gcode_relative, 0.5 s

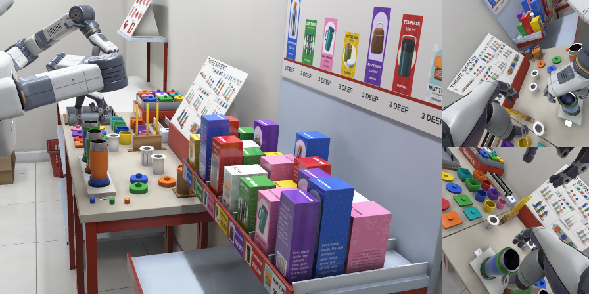R 371 211 1014, 1 0 -100, 93 37 1, 67, tips 15 6 124, 24 88 125, 6 88 126, -10 40 63, -22 39 57. L 434 310 1163, 0 0 -100, -76 65 0, 58, tips 15 -10 125, 24 -83 125, 6 -83 126, -10 -40 66, -21 -39 60. Base. Camera 228 -1577 1471, 32 90 -29, 95 -32 5

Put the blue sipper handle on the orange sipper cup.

T1 G91 G1 X71.0 Y-69.1 Z23.8 A0.1 B0.3 C1.5 S67.0
T1 M100 (ring) 0.0 0.0 2.5
T1 M100 (little) 0.7 -0.1 1.6
T2 G91 G1 X0.0 Y0.0 Z0.0 A0.0 B0.0 C0.0 S57.6
